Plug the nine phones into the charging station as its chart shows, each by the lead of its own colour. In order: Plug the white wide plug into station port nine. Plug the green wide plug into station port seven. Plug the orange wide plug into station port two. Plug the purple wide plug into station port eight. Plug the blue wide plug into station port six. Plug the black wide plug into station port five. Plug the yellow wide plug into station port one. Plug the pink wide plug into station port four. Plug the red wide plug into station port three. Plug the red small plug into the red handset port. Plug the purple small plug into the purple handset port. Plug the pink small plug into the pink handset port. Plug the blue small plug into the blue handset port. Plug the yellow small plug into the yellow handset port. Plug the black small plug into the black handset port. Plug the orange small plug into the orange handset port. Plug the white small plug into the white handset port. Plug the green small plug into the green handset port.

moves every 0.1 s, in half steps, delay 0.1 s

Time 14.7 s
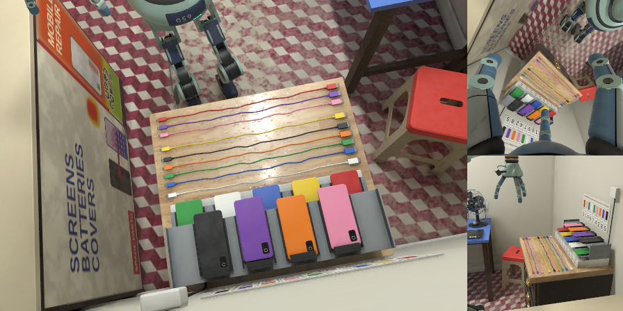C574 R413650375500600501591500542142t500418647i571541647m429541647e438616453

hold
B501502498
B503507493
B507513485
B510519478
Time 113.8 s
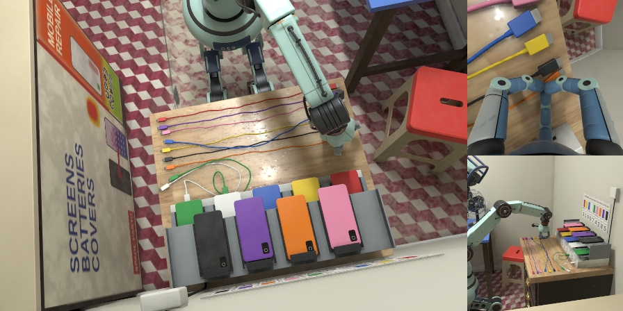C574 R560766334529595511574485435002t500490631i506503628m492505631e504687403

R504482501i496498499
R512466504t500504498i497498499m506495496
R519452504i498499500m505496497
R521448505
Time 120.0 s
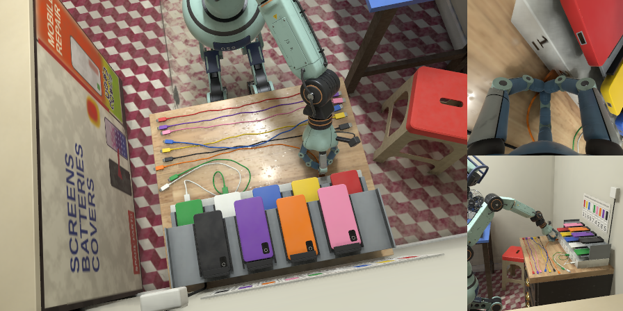C574 R543761310506580440415472455000t500491632i506503630m492505632e499675415

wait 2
Rt500505497i496498497m508495494
Rt500500498i501501499m502498497
Rt500495500i506504502m496502500
Rt500493501i508505503m494503501
Rt500493502m493503501
hold
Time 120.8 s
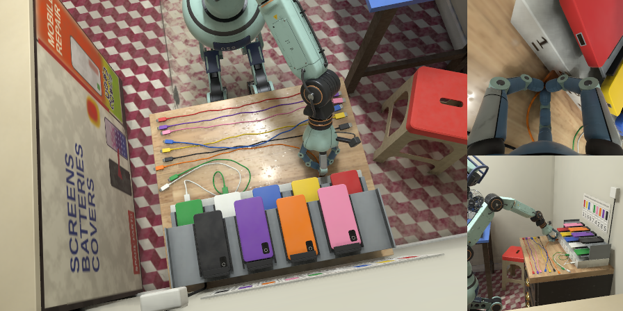C574 R543761309506580440415472455011t500486632i511507632m489507632e499675415

Rt500499500m498501500
Ri502501501
Ri503501501m501500500
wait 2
R497480510502496501500i503502501
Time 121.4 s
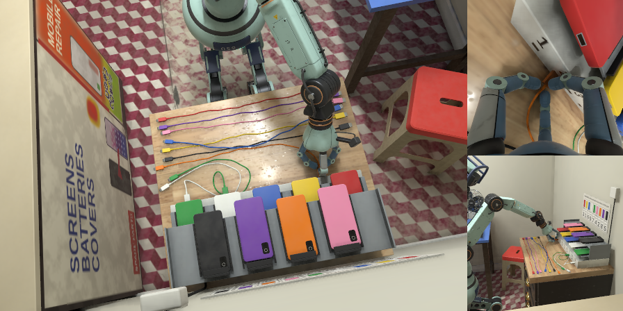C574 R543761309506580440415472455016t500484632i513507632m486508633e499675415

R495462521502488501500
R496464527503478502500i501501500
R495472528506470502500i499500500
R497476528506466502500i499499500
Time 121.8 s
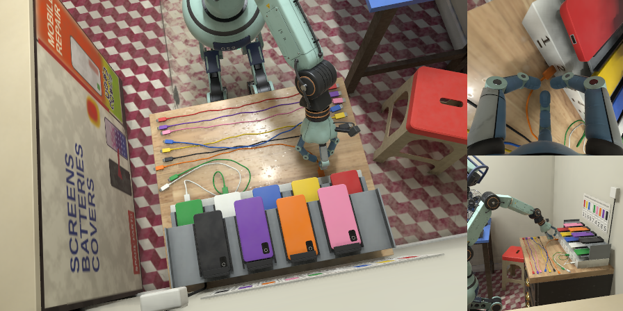C574 R542754315513582444424472442017t500484632i515509633m486508633e494670421

R496478529506464502500
R498484530507464505500
R502488531505466506500
R506492533504466505500
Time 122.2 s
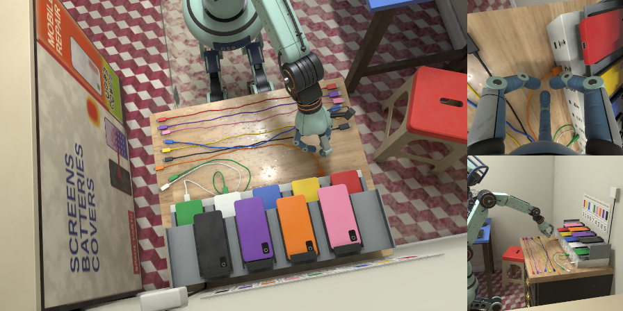C574 R542750322525584452442473423017t500484632i514508633m486508633e491667425

R506498536504464505500
R506502536504464505500
R509504536504464505500
R509504536503464507500
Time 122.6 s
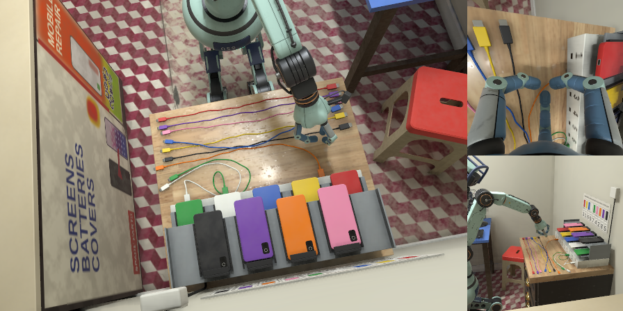C574 R544750330533586462466474410017t500484632i514508633m486508633e489665428

R508506537503466507500
R508506537503466507500
R509506536503464507500
R511506537504464508500
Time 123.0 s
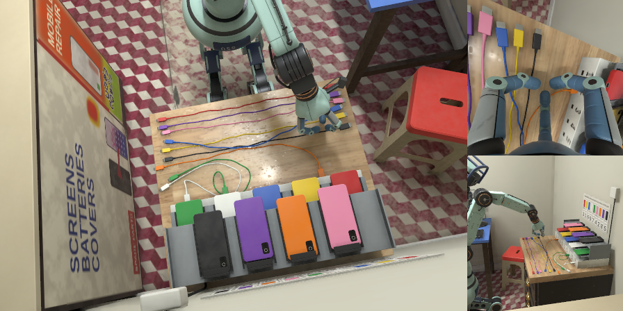C574 R546752339537589473493474404017t500484632i514508633m486508633e488665429

R511506537504466508500
R511506537503466507500
R508506537503466507500
R509506539503464507500
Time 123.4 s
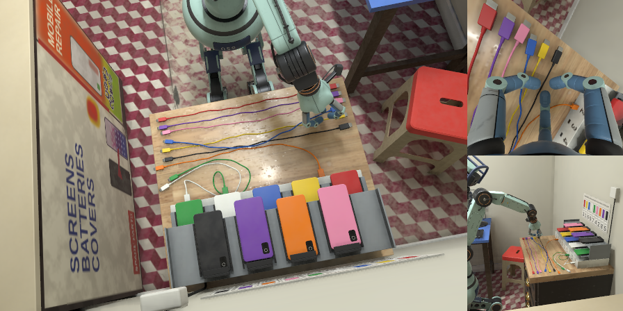C574 R548753346538591484517476404017t500484632i514508633m486508633e488665430

R511506537504464505500
R509506536504466505500
R509506536503466507500
R511506537503466507500
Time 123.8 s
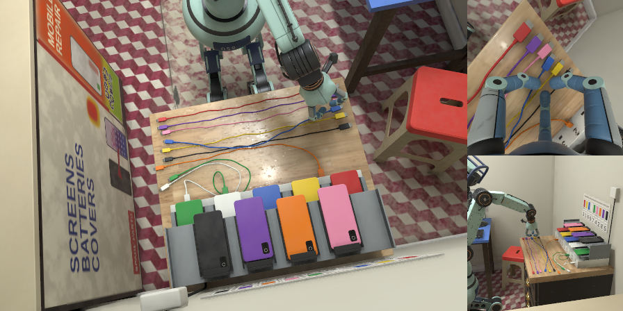C574 R550754356536593497546479413017t500484632i514508633m486508633e489665430

R511506537503466507500
R512506535503466507500
R510506531503470507500
R506504519502482504500
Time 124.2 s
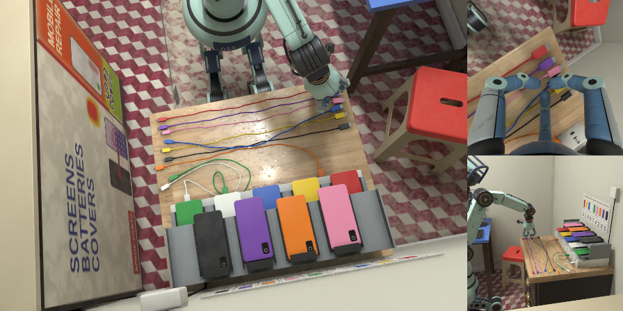C574 R552755363532595506565483426017t500484632i514508633m486508633e490665429

hold
hold
hold
hold
R502518504
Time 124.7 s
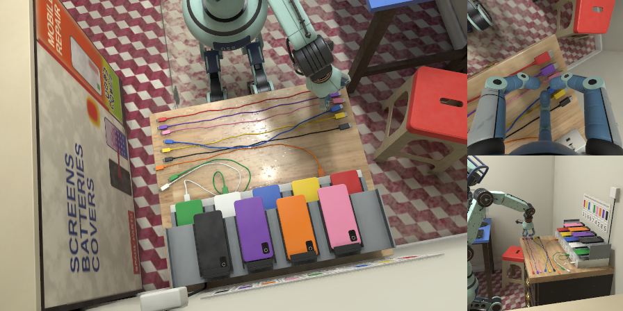C574 R553756365530595508568484429017t500484632i514508633m486508633e491665429

R505536506
R508540506500498500500
R507536505
R505530503
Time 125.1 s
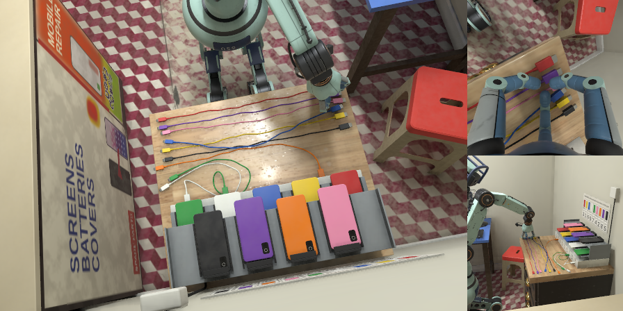C574 R554764366530595509569484429017t500484632i514508633m486508633e493666427

R502520501
R500514500
hold
Rt500500501i499500501m498500502
hold
Rt500504501i496498501m502498502
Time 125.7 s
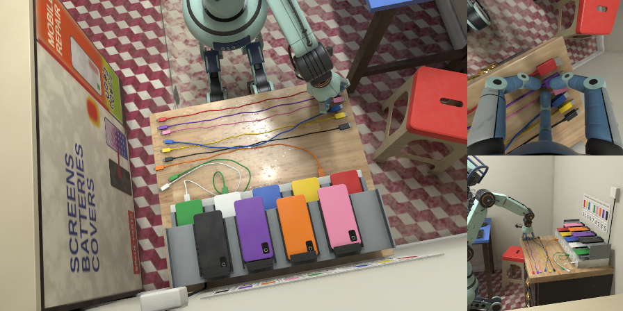C574 R554765366530595508569484429016t500484632i515508632m487508631e493667426

hold
Rt500504500m503498501
Rt500505500i496498501m503497501
Rt500499500m503497501
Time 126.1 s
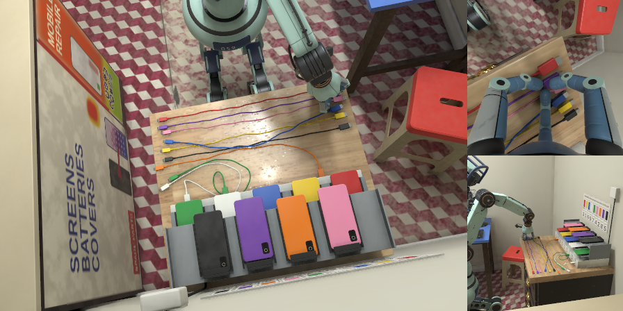C574 R554765366531595508569484429011t500488633i514508632m490506632e493667427

Rt500499500m499500501
Rt500502498i498499499m502498498
Rt500506497i495498497m505497496
Ri494497497m506496496
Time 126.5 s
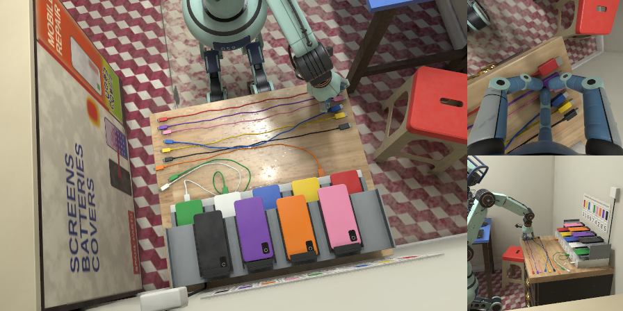C574 R554765366531595508569484429009t500488632i513507631m491506632e493667426

Rt500506497m506495496
R502508501i496498498m506494496
R502500501t500505497i497498499
R502488501t500506497i497499499m506494495
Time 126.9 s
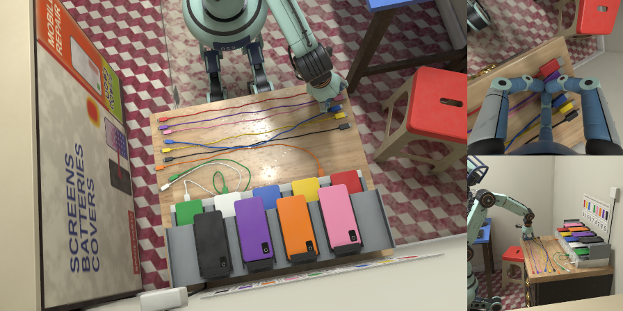C574 R554765366530595508569484429003t500490631i508504628m494506631e493667426

R502468501
R500452500t500503499i499500501m504495497
R500446500
R500452500t500504498m505495496
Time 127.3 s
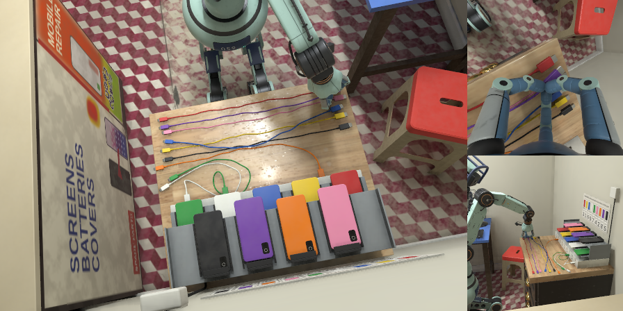C574 R554759366530595508569484429001t500492631i508504629m494506632e492666429

R500472500i498499500
R500492500
hold
hold
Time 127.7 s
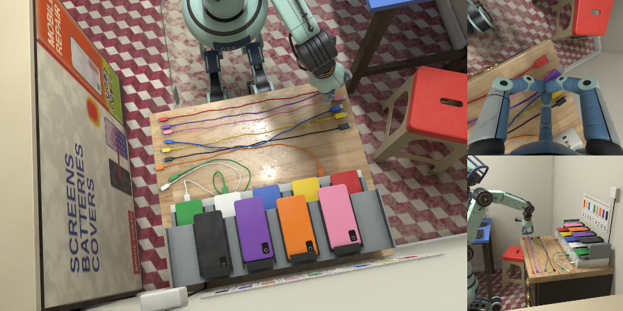C574 R554752366530595508569484429001t500492632i507504629m494506632e491664430

hold
R486480488501510498500
R470458476501520498500
R456442469501528498500
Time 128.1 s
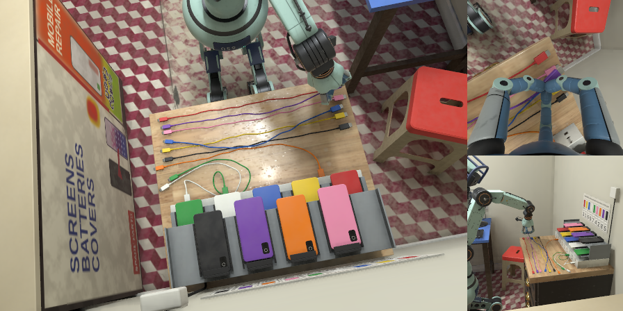C574 R551748364532595506563484424001t500492632i507504630m494506632e489664432

R449436461501534498500
R443440459501536498500
R439450461501536498500t500505497i497499498m507494495
R430464460501536498500i498499499m506495496
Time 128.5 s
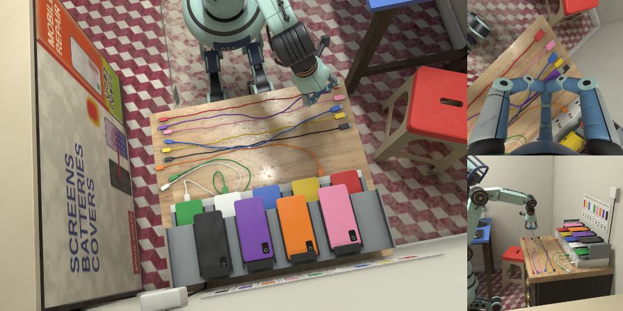C574 R541736356534594499544484412001t500492632i507504630m494506632e486662435

R423476460501536498500
R417492461500536497500i497499499m506494495
R415502461500536497500
R410506461500536497500t500506497i496498498m507493494
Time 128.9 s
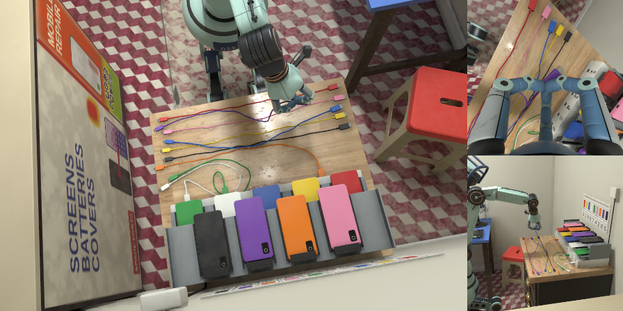C574 R521732346535593489514484402001t500492632i507504630m494506633e482661437

R410506461498536499500t500507496i495498497m508493493
R410506461498536499500t500506496i496498497
R410508461498536499500t500507496i495497497m509492493
R410508461498536499500t500507495i494497496m509492492
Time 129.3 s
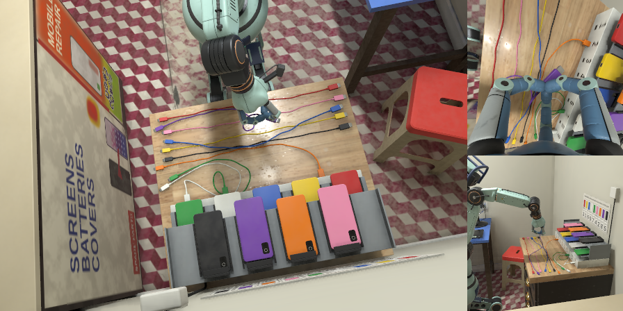C574 R501734337532592480487483402000t500492633i507504630m494506633e480661436

R410508461498538499500
R410508461500538497500
R413508460500536497500
R410508461500536500500
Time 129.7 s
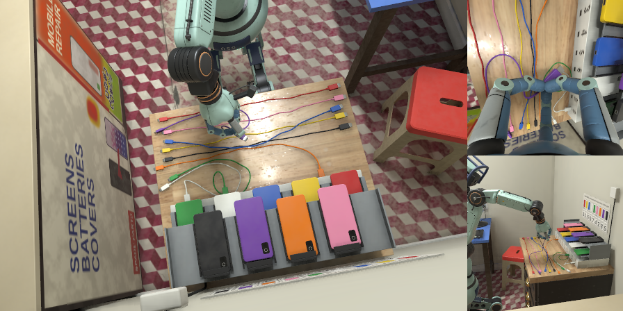C574 R480735328528592471459484410000t500492633i507504630m494506633e478663431

R413508460498536499500
R425518461498536499500
R439530459498536499500
R461542458498536499500
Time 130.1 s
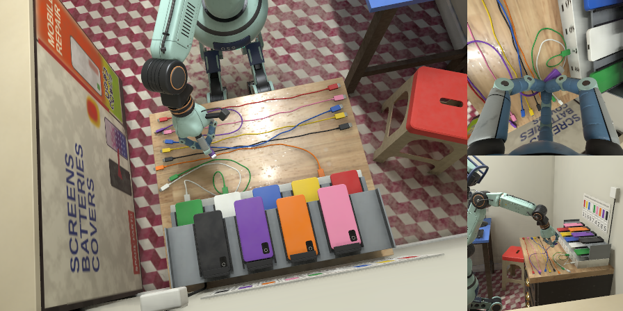C574 R463739319520591464436484425000t500492633i507504630m494506633e474666424

R479554458498534499500
R493562461498532499500
R503564465496530499500
R504564466496528499500
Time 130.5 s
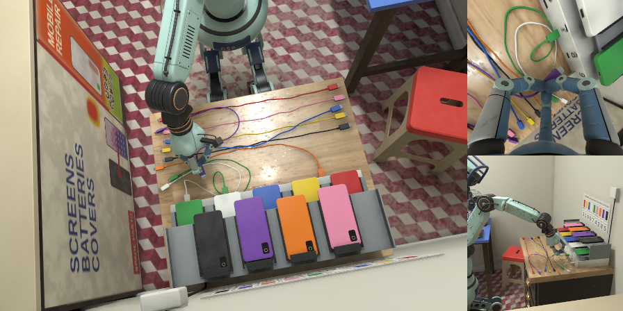C574 R460752310512590459419484443000t500492633i507504630m494506633e473670417

R507560466498526499500
R510544465498520499500
R512524469497510500500
R507510483t500506496i495498497m508493493
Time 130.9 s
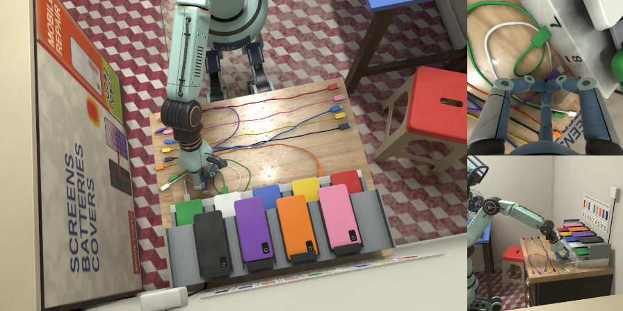C574 R462762303506590457412484455000t500492633i507504630m494506633e474675410

Ri497499498m507494494
hold
hold
hold
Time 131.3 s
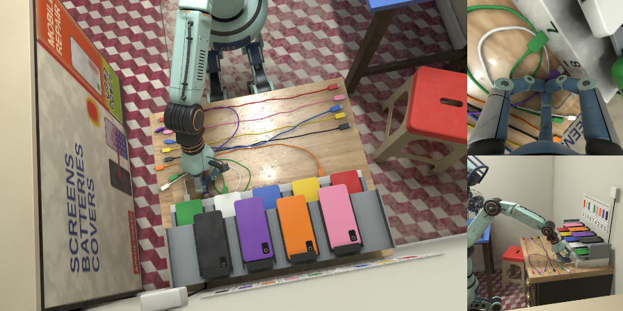C574 R462762302506590456412484455000t500492633i507504630m494506633e474675410

hold
hold
hold
hold
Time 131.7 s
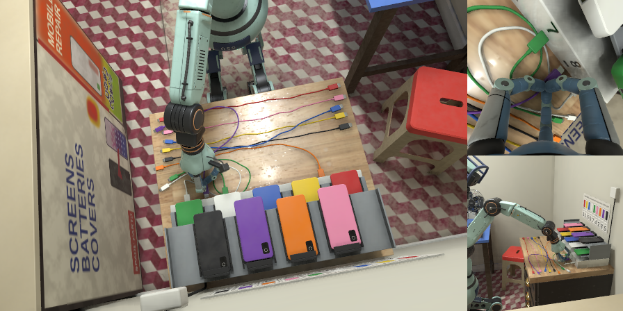C574 R462762302506590456412484455000t500492633i507504630m494506633e474675410

hold
hold
hold
hold
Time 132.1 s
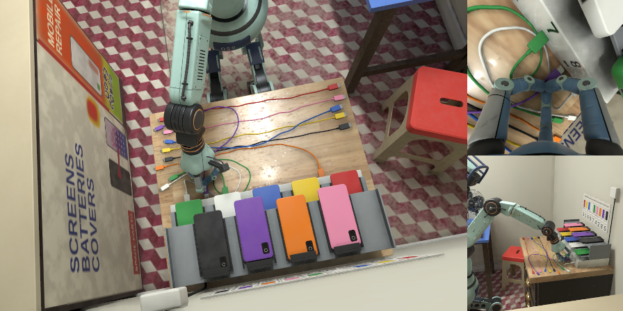C574 R462762302506590456412484455000t500492633i507504630m494506633e474675410

hold
R502498494502502501500
R501498488503504502500
R502500487
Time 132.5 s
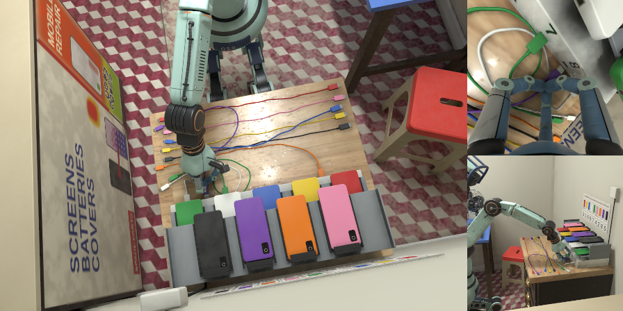C574 R462762301504590457411484456000t500492633i507504630m494506633e474676409

R503500490
R502498494497500500500
R500500493493500500500
R500500490487500498500
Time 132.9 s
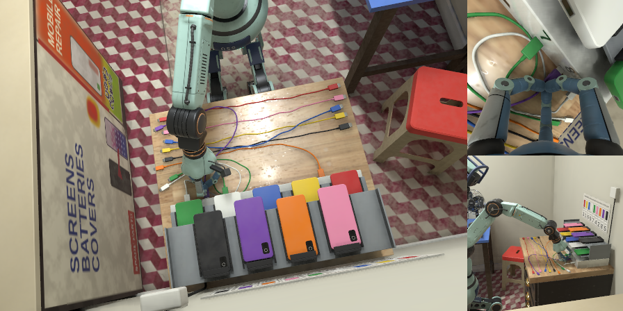C574 R462762300504590456411483457000t500492633i507504630m494506633e474677408

R501498488482500497500t500505497i497499499m506494495
R502498487481500499500i497498498m507494494
R502498484482500497500t500506496i496498497m508493493
R503500482485500497500t500507495i495498496
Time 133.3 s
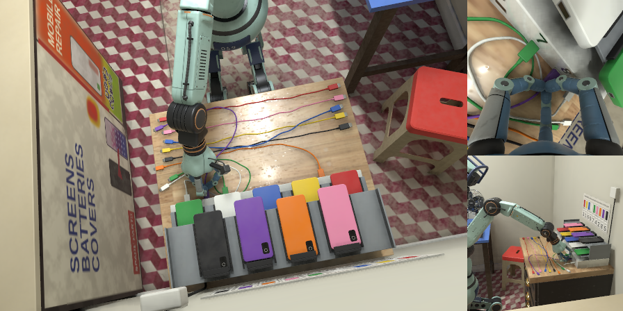C574 R463762298506583445411479459000t500492633i507503630m494506633e474675411

R501498481488502499500t500508495i494497496m510492492
hold
hold
R501498488
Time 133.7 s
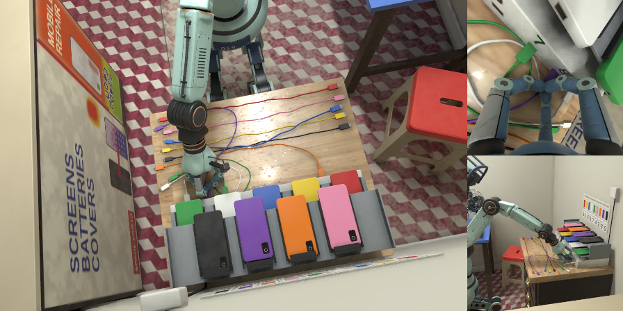C574 R463761297506581441411478461000t500492632i507503630m494506633e474675411

R502498494
R501500496
hold
hold
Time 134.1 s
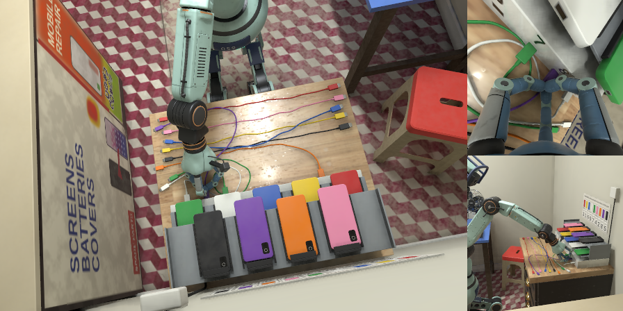C574 R463761297506580441411478461000t500492633i507503631m494506633e474674412

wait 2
Rt500506496i496498497m508493493
Rt500501498i500501499m502497496
Rt500494499i505504501m495501498
Rt500492500i507505502m492502500
Rt500492501m492503501
Rt500494502m495502501
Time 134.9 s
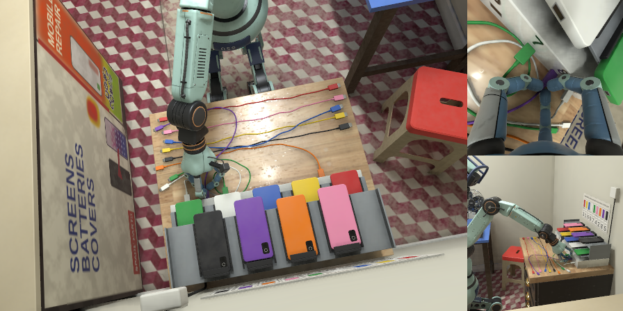C574 R463761297506580441411478461014t500485632i512507632m487507632e474674412

Rt500498501m499501500
Rt500501500
hold
Ri502501501
hold
Ri503501501
hold
R498488506500496500500i503501502
